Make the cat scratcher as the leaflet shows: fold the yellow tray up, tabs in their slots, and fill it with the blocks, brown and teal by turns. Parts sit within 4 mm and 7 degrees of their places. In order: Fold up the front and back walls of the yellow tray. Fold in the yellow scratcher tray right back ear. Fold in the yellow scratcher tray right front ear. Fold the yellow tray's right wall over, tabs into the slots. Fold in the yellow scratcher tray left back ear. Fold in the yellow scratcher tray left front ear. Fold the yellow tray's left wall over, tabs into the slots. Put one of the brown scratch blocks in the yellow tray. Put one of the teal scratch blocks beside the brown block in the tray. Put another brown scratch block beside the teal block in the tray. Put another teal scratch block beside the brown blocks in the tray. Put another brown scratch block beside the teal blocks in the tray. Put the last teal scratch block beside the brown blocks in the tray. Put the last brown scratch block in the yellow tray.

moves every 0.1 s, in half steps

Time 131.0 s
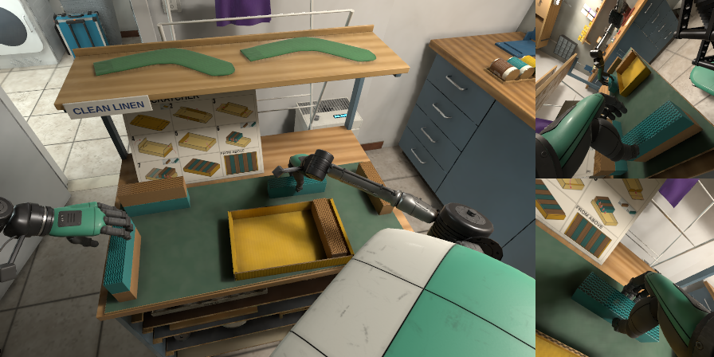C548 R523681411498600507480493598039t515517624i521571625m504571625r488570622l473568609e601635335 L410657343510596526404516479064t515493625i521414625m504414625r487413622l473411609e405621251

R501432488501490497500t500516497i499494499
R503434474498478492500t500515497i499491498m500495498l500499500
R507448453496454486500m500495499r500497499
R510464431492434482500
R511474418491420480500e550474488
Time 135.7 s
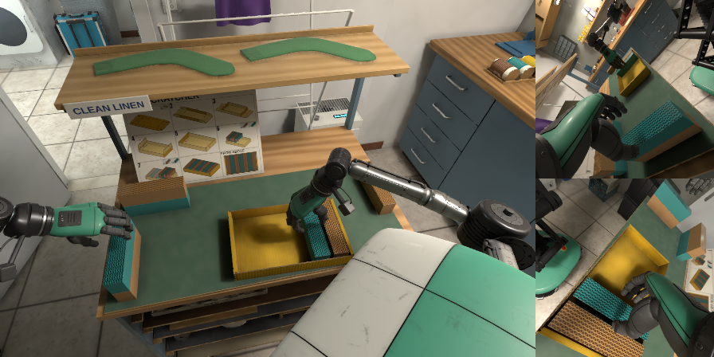C548 R530674365529595506406530483052t514512625i521578626m504579626r487579622l472578609e613630332 L410657343510596526403516479064t515493625i521414625m504414625r487413622l473411609e405621251

R535442523502498508500t501493500
R571468549505498515500e554480475
R608490576507498521500m500501500
R626496592509498524500l500501500
R630500594509498524500t500501500
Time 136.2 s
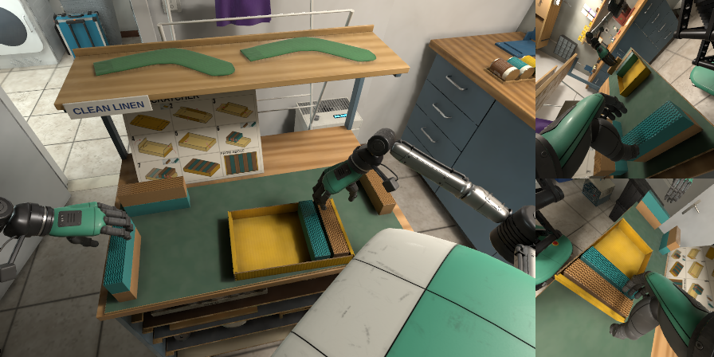C548 R552668381513598512403515482065t515507625i521586625m504586626r487587622l472589609e625625326 L410656343510596527404516479064t515493625i521414625m504414625r487413622l473411609e405621251

R622502587511498524500
R612504580510498522500
R602508574509498520500
R590512566508498518500
R581516560509498514500e493502508
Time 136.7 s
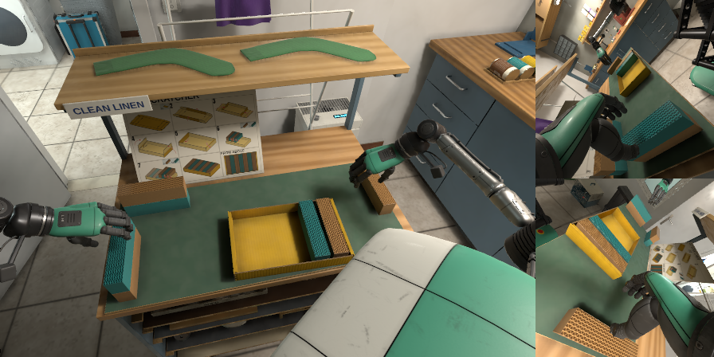C548 R578670401495598520402498482064t515507625i521586625m504586626r487587622l472589609e631626321 L410657343510596527404516479064t515493625i521414625m504414625r487413622l473411609e405621250

R570520551506498513500e485502511
R560520543505500511500
R536514525503500507500
hold
hold
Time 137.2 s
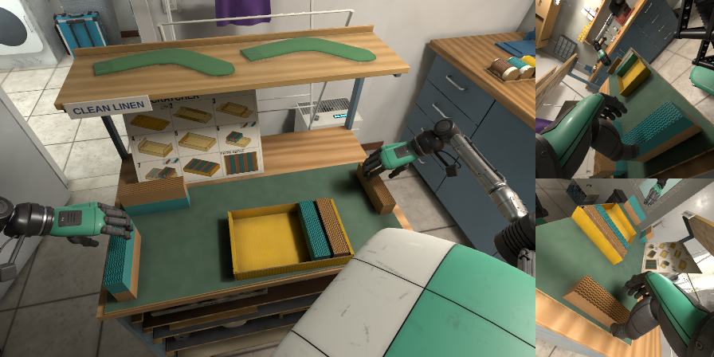C548 R588674408488597522402492481064t515507625i521586625m504586626r487587622l472589609e627627324 L410657343510596526403516479064t515493625i521414625m504414625r487413622l473411609e405621250

hold
R500500500
R500504500t500501500i500498500m500497500r500498500l500497500
R499522503t500504500i500495500m500495500r500495500l500495500
R497540503501500497500m500495500l500495500
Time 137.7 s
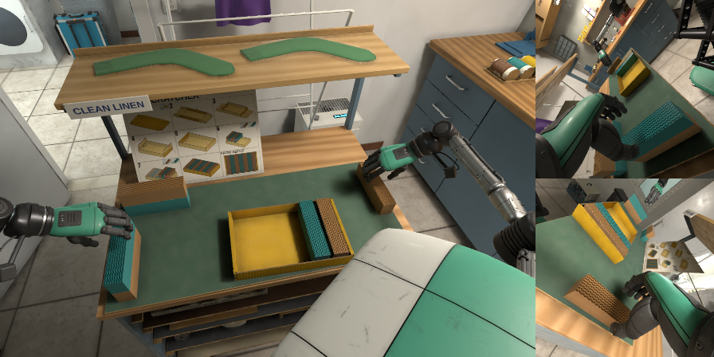C548 R588676408488597522402493481058t515509625i521583625m504583626r487583622l473585609e627628324 L410657343510596527403516479064t515493625i521414625m504414625r487413622l473411609e405621251

R497542503t500503500i500495500m500495500r500495500l500495500
R498530501t500503500i500495500m500495500r500495500l500495500
R500518500t500504500i500495500m500494500r500495500l500495500
R500508500t500504500i500495500m500494500r500495500l500495500
Rt500504500i500495500m500494500r500494500l500495500
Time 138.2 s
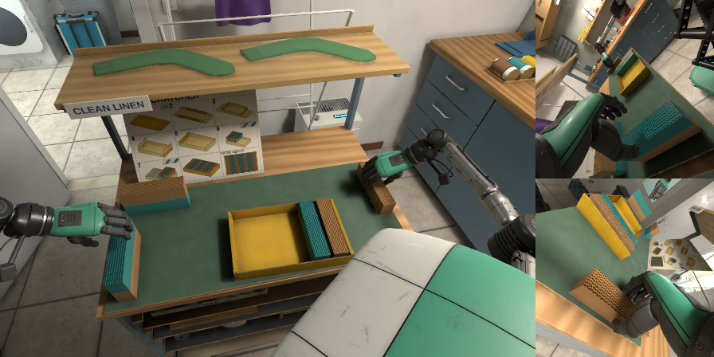C548 R587682409489597523402494481045t515515625i521575626m504574626r487576622l473577609e626630324 L410657343510596526403516479064t515493625i521414625m504414625r487413622l473411609e405621251

Rt500505500i500495500m500494500r500494500l500495500
Rt500505500i500495500m500494500r500494500l500495500
Rt500500499i500494500m500499500r500494500l500495500
Ri500494500r500497500l500495500
R502496499t500508499i500498499m500497499l500495500
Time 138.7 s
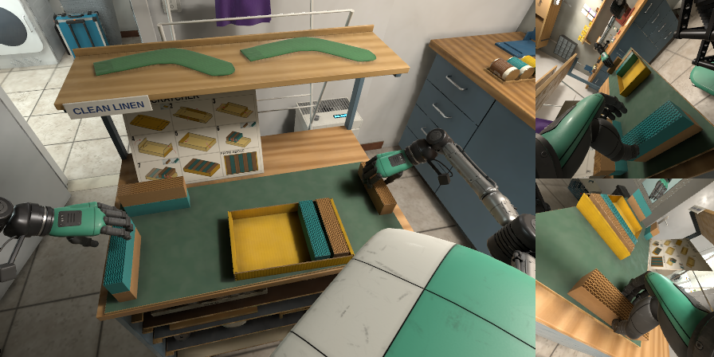C548 R587682409489597523402494481040t515514624i521569626m504570626r487569622l473570609e626630324 L410657343510596526404516479064t515493625i521414625m504414625r487413622l473411609e405621251

R499482498t500516499i500498499m500496499r501498499
R493466494t501520497i500495498m500495498
R461450474502500495500t500517497i500493498
R426442449504500489500i500492498
R397444431507502486500e538474473
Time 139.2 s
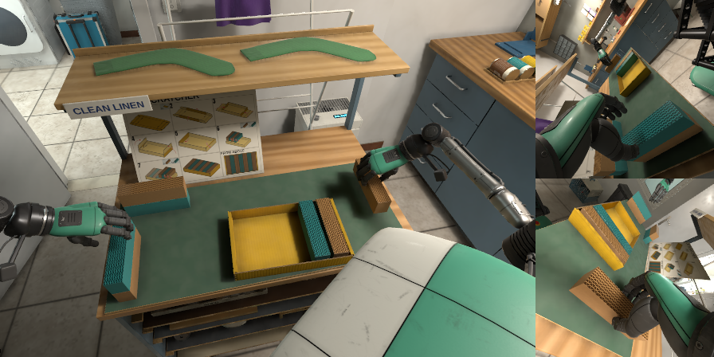C548 R580674404493597524402498481037t516518625i521570625m504570625r488569622l473566609e630627321 L410657344510596526403516479064t515493625i521414625m504414625r487413622l473411609e405621251

R390450425507502486500
R388460424507502486500
R391466427507502486500
R392474429507502486500
R391476427507502486500
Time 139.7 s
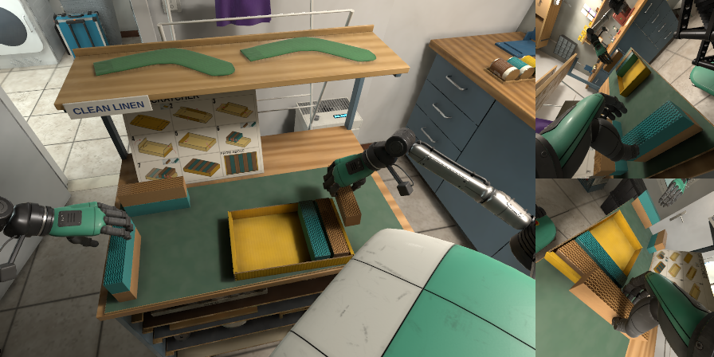C548 R551663384508595531402514484037t516518625i521570625m504570625r488569622l473566609e632624320 L410657343510596526403516479064t515493625i521414625m504414625r487413622l473411609e405621251

R384480421506504484500e452500540
R378482418506504484500e435500550
R380484421506502484500e421500554
R395492430505502487500
R426516450505502491500t498515497
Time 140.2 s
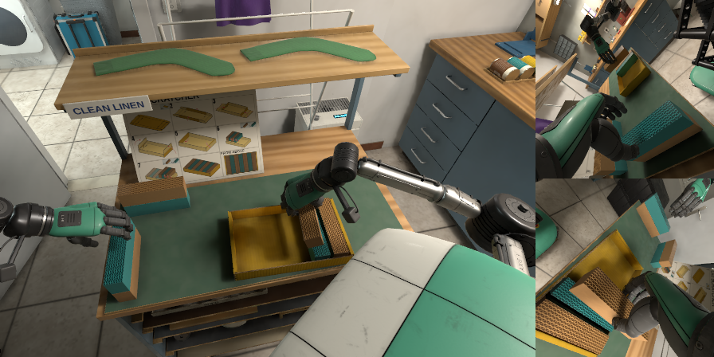C548 R522660366522591536405528487037t516518625i521570625m504570625r488569622l473566609e615625332 L409657343510596526404516479064t515493625i521414625m504414625r487413622l473411609e405621251

R458542471
R485538487501500497500
R497514497
hold
hold
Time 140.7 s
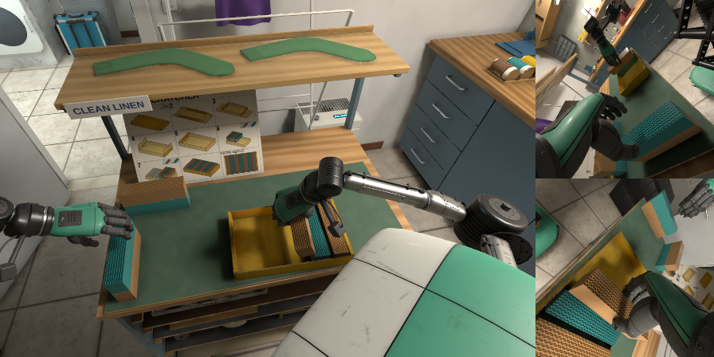C548 R519665363524590537405530487037t516518624i521570625m504570625r488570622l473566609e611627334 L410657343510596526403516479064t515493625i521414625m504414625r487413622l473411609e405621251

hold
R492498497502496499500
R483500497501490497500
R486508498501492497500
R493518499
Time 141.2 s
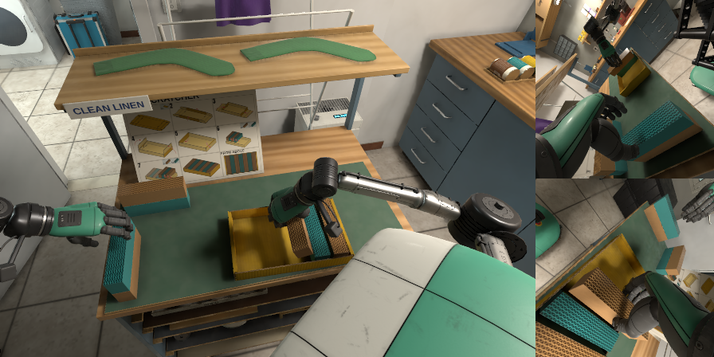C548 R517666363523589538406531484037t515518624i521570625m504570625r488570622l473566609e608627335 L409657343510596526404516479064t515493625i521414625m504414625r487413622l473411609e405621250

R500526500
R501528497
R504520494
R504510489
R500512496493500499500
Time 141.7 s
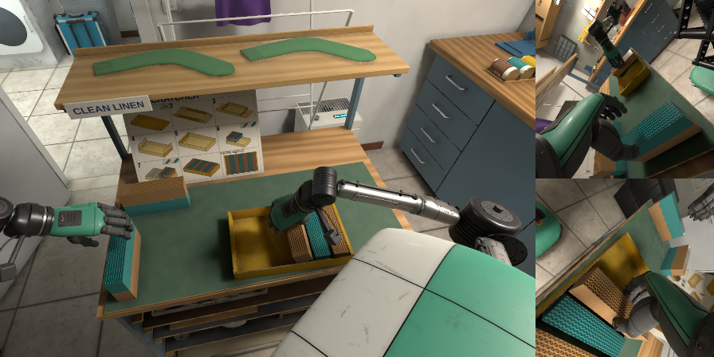C548 R517672362523590538406531484037t516518624i521570625m504570625r488570622l473566609e609630334 L410657343510596526404516479064t515493625i521414625m504414625r487413622l473411609e405621251

R498522505486500498500
R500534509486500498500
R503538507
R511530504497500499500
R520516504
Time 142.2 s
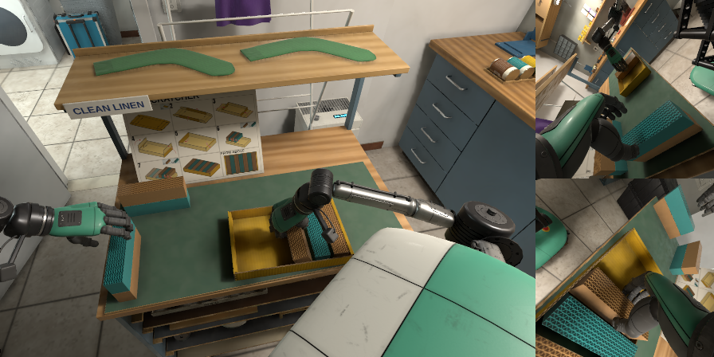C548 R518679363525592531407531481037t515518624i521570625m504570625r488570622l473566609e608632334 L409657343510596526404516479064t515493625i521414625m504414625r487413622l473411609e405621251

R520506504
R514502502
R505504502
R500506500
hold
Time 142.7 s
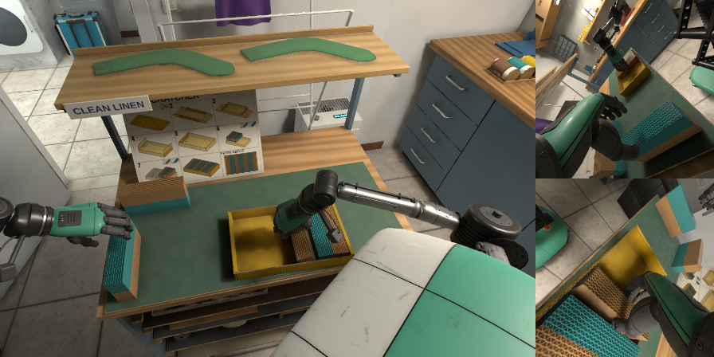C548 R520681364524592531407531481037t515517624i521569625m504570625r488569622l473566609e611633333 L409657343510596526404516479064t515493625i521414625m504414625r487413622l473411609e405621251

hold
hold
R497500499t499512498i500495499m501496499r500498499
R497498499t500504500i500498500m500499500r500499500
R497494499t500499500i500501500m500501500r500501500l500501500
R497492499t500499500i500501500m500501500r500501500l500502500
